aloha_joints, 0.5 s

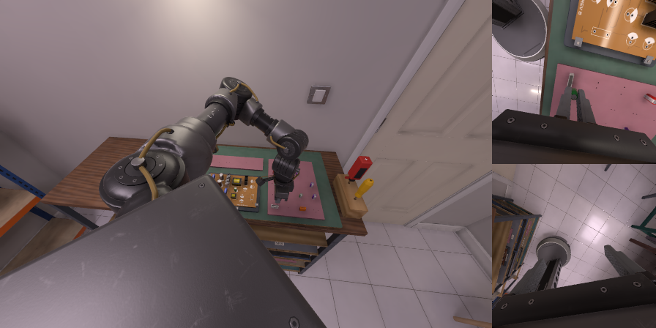R joints -26 136 25 109 -66 35 137, 451 -445 385, 0 0 -100, 0 -100 0, 110. L joints 86 44 -112 117 -69 -13 119, 429 291 78, 1 0 -100, 67 74 0, 12. Torso joints 843. Base. Head 54 47. Camera 98 63 689, 40 56 -73, 81 -59 0
[1.510, 0.761, -1.951, 2.039, -1.203, -0.231, 2.079, 0.11, -0.447, 2.368, 0.428, 1.905, -1.150, 0.603, 2.392, 1.00, 0.843, 0.000, 0.000, 0.000, 0.942, 0.813]

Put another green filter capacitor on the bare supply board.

[1.484, 1.135, -1.988, 2.212, -1.180, -0.319, 1.856, 0.00, -0.450, 2.369, 0.428, 1.902, -1.149, 0.602, 2.390, 1.00, 0.843, 0.000, 0.000, 0.000, 0.939, 0.813]
